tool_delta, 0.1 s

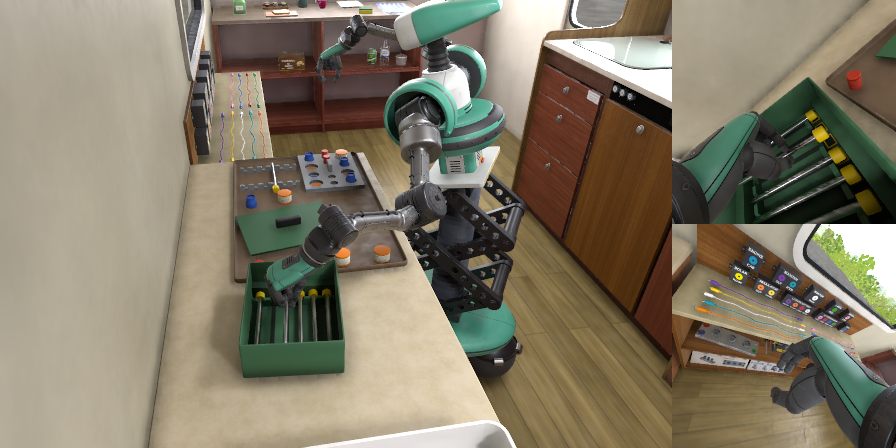R -25 600 1945, 0 100 -1, -97 0 25, 30, tips 15 25 124, 24 69 125, 7 69 125, -10 40 66, -21 39 60. L -102 724 826, -1 100 0, 100 1 7, 0, tips 15 -38 124, 16 -57 125, 7 -45 63, -10 -43 56, -22 -42 50. Base. Camera 779, 0 54 84, 100 0 0

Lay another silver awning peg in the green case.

R500500500500500500501t500500500i500500500m500500500r500500500l500500500 L501500502500498498500t501491497i501508497m500501501r500500500l500500500 B500500500
